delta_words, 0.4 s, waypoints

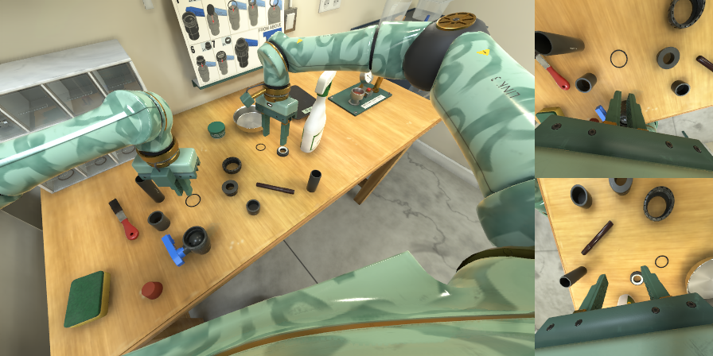R 22 402 442, -1 99 -14, -72 9 69, 59. L -203 404 253, -1 100 -3, 100 1 3, 11. Base. Head -17 54. Camera 532, 0 81 58, 100 0 0

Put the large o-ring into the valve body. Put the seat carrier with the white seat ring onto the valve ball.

R right 32 down 72 away 50 tipaway 12 ccw 2 tipright 4 L left 22 down 77 away 40 tipaway 1 ccw 35
